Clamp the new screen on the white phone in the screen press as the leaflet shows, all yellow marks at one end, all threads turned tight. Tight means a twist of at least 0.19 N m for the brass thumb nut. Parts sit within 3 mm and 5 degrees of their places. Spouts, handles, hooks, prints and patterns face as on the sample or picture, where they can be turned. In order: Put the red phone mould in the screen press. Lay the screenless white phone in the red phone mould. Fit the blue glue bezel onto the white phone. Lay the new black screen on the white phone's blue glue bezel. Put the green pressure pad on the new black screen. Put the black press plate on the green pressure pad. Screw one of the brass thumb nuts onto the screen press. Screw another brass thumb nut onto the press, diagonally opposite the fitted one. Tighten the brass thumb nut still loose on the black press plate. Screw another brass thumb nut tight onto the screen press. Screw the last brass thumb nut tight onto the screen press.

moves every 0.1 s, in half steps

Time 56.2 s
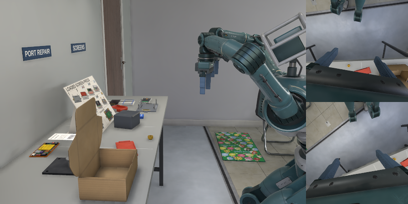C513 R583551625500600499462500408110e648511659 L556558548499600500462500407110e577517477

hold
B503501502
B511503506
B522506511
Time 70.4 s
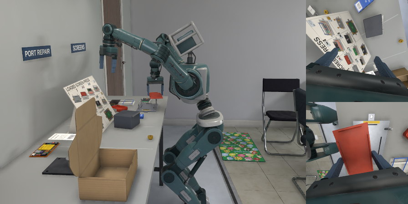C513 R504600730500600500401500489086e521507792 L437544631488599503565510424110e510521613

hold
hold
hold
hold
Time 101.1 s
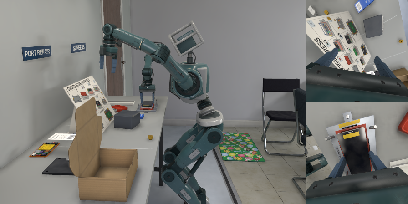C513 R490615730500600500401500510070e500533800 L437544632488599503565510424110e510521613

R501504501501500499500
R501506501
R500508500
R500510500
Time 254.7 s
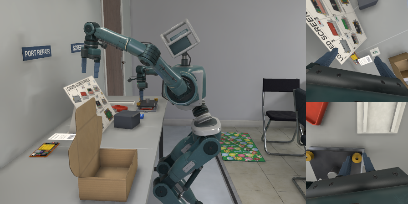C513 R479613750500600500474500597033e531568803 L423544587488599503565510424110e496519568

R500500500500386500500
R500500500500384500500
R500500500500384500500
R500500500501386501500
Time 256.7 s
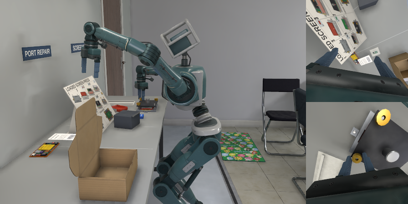C513 R479613750500600500558500419033e531568803 L423544587488599503565510424110e496519568

R500500500500500500486
hold
hold
hold
hold
R500500500
R500500500500500500490
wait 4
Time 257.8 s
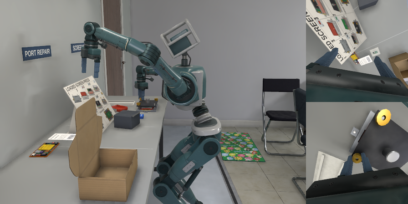C513 R479613750500600501558501419026e531568803 L423544587488599503565510424110e496519568

R500500500499548499500
R500500500499594499500
R500500500497612500500
R500500500497614500500
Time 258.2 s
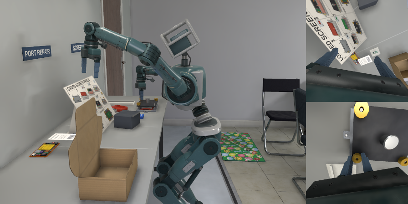C513 R479613750500600501509501400026e530569803 L423544587488599503565510424110e496519568

R500500500497616500500e503494503
R500500500497614503500 Le496506499
R500500500497616503500
R500500500497616503500
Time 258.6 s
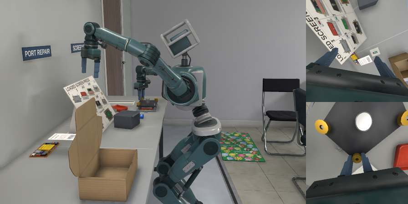C513 R479613750501600501432502427026e530568803 L423544587488599503565510424110e496520568

R501500501497614503500
R501500501497614503500e507496504
R501500501497614503500
R501500501499614504500
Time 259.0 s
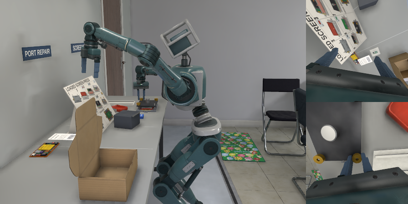C513 R479613749501600501400501501026e530568803 L423544587488599503565510424110e496520568

R501500501499614504500
R501500501500616503500
R501500501500616503500e506494503
R501500501500614503500
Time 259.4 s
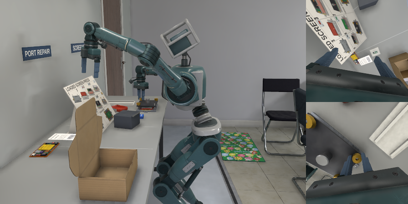C513 R479613750501600500434500575026e530568803 L423544587488599503565510424110e496520568

R501500501501614501500
R501500501500616500500
R501500501500616500500
R503500500500616500500
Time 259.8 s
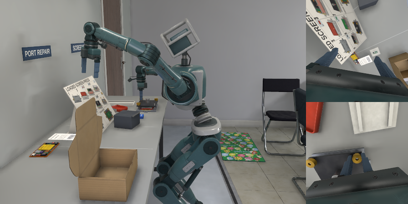C513 R479613750500600500511500599026e531568803 L423544587488599503565510424110e496519568

R503500500499616501500e504494501 Le501500501
R503500500499614501500
R503500500499614501500
R503500500499614501500
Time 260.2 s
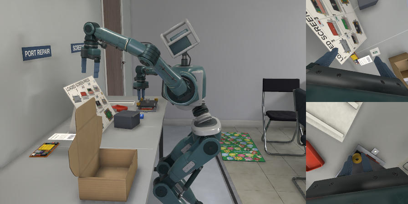C513 R479613750501600501581499558026e530567803 L423544587488599503565510424110e496519568

R503500500499614501500
R501500499499610501500
R501500499499576501500
R501500499500540503510
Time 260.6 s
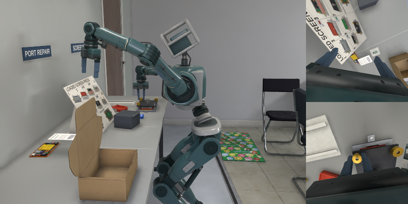C513 R479613750501600501599499489026e530568803 L423544587488599503565510424110e496519568

R501500499500514503507
hold
hold
R499500501499492501500
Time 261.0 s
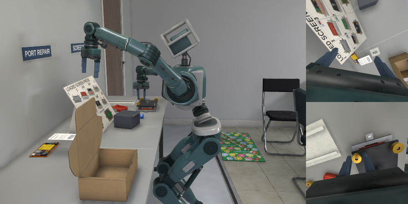C513 R479613750500600501599500483033e531568803 L423544587488599503565510424110e496519568

R499500501500452500500e503494500 Le501500501
R500500500500410500500
R500500500501390499500
R500500500501388499500
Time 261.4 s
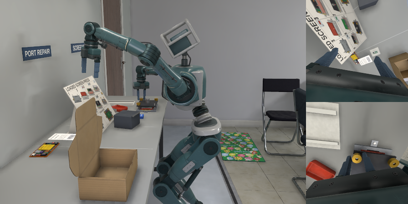C513 R479613750500600500593500536033e531567803 L423544587487599503565510424110e496519568

R500500500501386499500
R500500500500384500500
R500500500500384500500e503496500 Le500502500
R500500500501384501500
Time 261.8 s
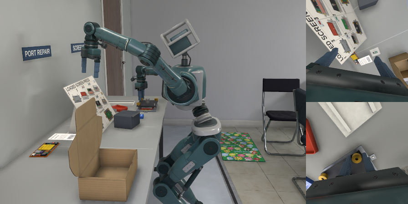C513 R479613750501600500546500589033e531567803 L423544587488599503565510424110e496519568

R500498500501386501500
R500500500501386499500
R500500500501386499500
R500500500500386500500
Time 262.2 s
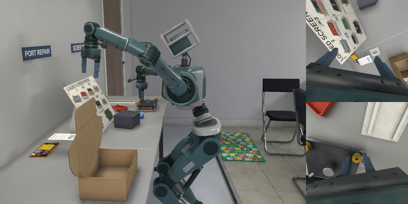C513 R479613750500600501455500589033e531568803 L423544587488599503565510424110e496520568

R500500500500386500500
R500500500501386499500e499496501
R500500500503384500500
R500500500500386500500
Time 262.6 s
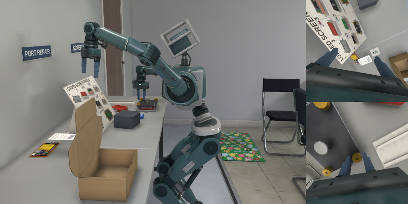C513 R479613750500600501404500527033e531568803 L423544587488599503565510424110e496519568

R500502500500384500500
R500500500500386500500
R500500500501386499500
R500500500503384500500e499496501
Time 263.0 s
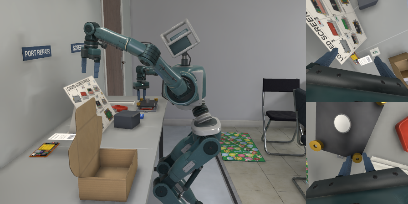C513 R479613750500600500416500446033e531568803 L423544587488599503565510424110e496519568

R500500500501384501500
R500498500500386500500
R500500500501388499500
R500500500501384499500
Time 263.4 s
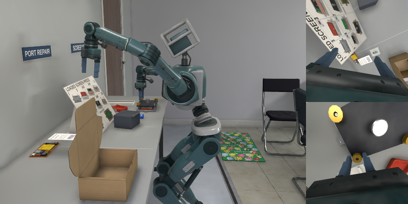C513 R479613750500600500473500404033e531568803 L423544587488599503565510424110e496519568

R500500500501384499500
R500500500501394499500
R500500500501426501500
R500500500501460501500e503494503
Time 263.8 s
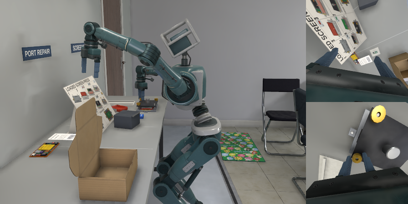C513 R479613750500600500552500415033e531569803 L423544587488599503565510424110e496519568

hold
hold
R500500500499500499500
R500500500499500499486
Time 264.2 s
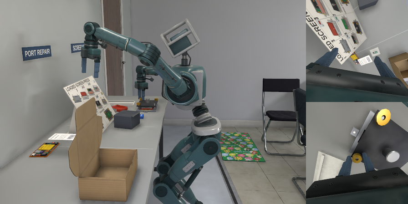C513 R479613750500600500558500419033e531568803 L423544587488599503565510424110e496519568

R500500500500500500500
hold
hold
hold
hold
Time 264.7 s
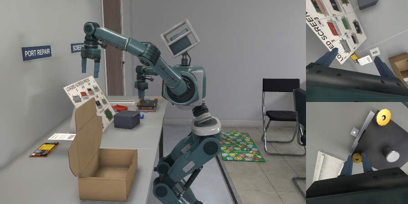C513 R479613750500600500558500419027e531568803 L423544587488599503565510424110e496519568

R500500500500546500490
R500500500500594500500
R500500500499612501500
R500500500499614501500
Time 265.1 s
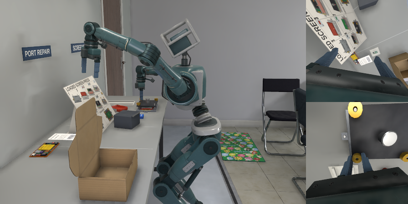C513 R479613750500600501498501400027e531568803 L423544587488599503565510424110e496519568

R500500500499614501500
R500500500499614501500e503494503
R500500500499616501500
R500500500499616501500
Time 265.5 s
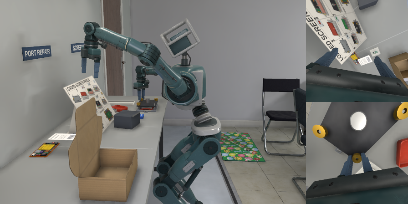C513 R479613750501600501432501427027e530568803 L423544587488599503565510424110e496519568

R500500503497614503500
R500500503499614504500
R501500501500614503500
R501500501500616503500
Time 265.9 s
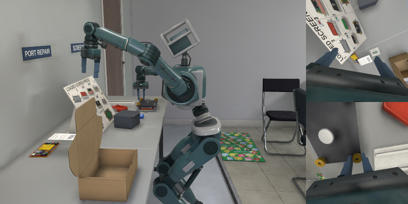C513 R479613749501600500401501512027e530568803 L423544587488599503565510424110e496519568

R501500501500614503500e507494501 Le501500501
R501500501500614503500
R501500501500616503500
R501502501500616503500
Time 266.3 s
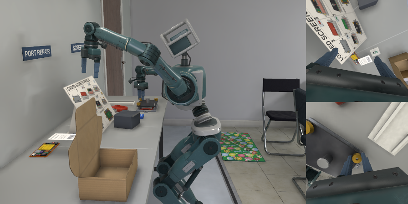C513 R479613750501600500442501582027e530568803 L423544587488599503565510424110e496519568

R501500501500616503500
R501500501501614501500
R501500501501614501500e504494501 Le501500501
R503500500501614501500
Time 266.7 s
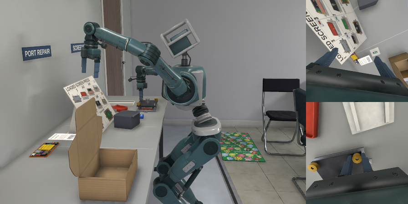C513 R479613750500600500521500598027e531568803 L423544587488599503565510424110e496519568

R503500500500614500500
R503500500499616501500
R503500500499616501500
R503500500499616501500
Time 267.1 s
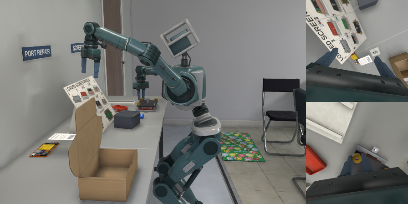C513 R479613750501600501587499550027e531568803 L423544587488599503565510424110e496519568

R503502500499616501500
R501502499499610501500e504494501 Le499500501
R501500499499574501500
R501500499500534503500
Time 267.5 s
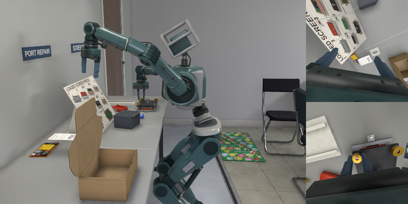C513 R479613750501600501599499489027e530567803 L423544587488599503565510424110e496519569

R501500499500510503500
R501500499500506503500
R501500499500506503500
R501500499500506503510
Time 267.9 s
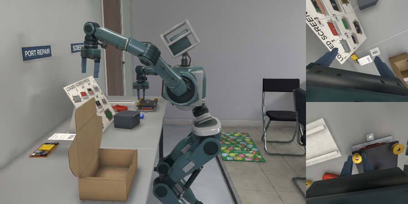C513 R479613750501600501599499485027e530567803 L423544587488599503565510424110e496519569

R501500499500504503506
hold
hold
R499500501
hold
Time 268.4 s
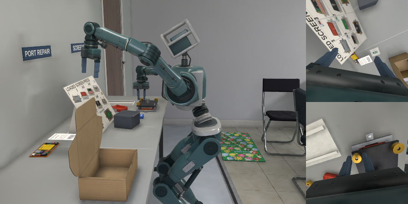C513 R479613750500600501599500484033e531567803 L423544587488599503565510424110e496519569

R500500500500492500500
R500500500500454500500
R500500500500412500500
R500500500501390499500
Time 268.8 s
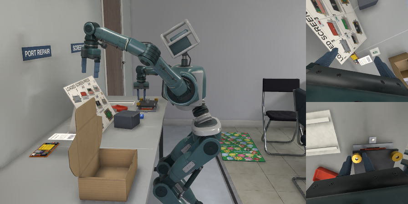C513 R479613750500600500599500516033e531567803 L423544587488599503565510424110e496519569

R500500500501386499500
R500500500500386500500
R500500500500386500500e501498501
R500502500501384501500 Le497506497
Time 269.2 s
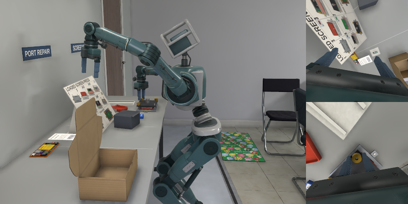C513 R479613750500600500555500583033e531568803 L423544587488599503565510424110e496519568

R500500500503384500500
R500500500501386499500
R500500500501388499500e499496501
R500500500500402500500
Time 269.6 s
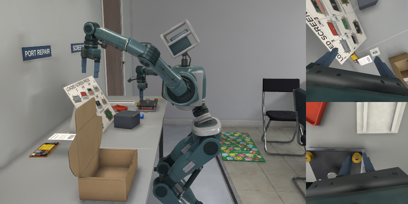C513 R479613750501600501475500597033e531568803 L423544587488599503565510424110e496520568

R500500500500422500500
R500500500500456500500
R500500500500484500500
R500500500
